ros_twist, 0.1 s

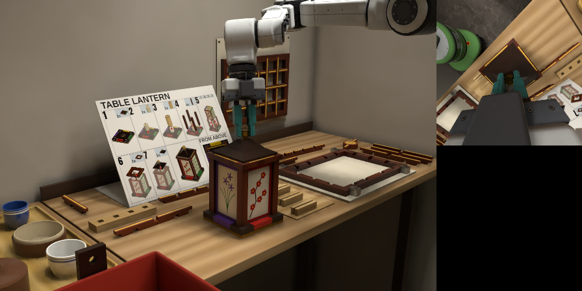R 608 313 229, -18 17 -97, 69 72 0, 21. Base. Camera 10 1236 511, 57 -78 -28, -81 -59 0

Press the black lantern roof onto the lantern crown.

twist: {linear: {x: 0.000, y: -0.001, z: -0.021}, angular: {x: 0.00, y: 0.00, z: 0.00}}
gripper: {position: 0.000}
cmd_vel: {linear: {x: 0.000, y: 0.000}, angular: {z: 0.00}}
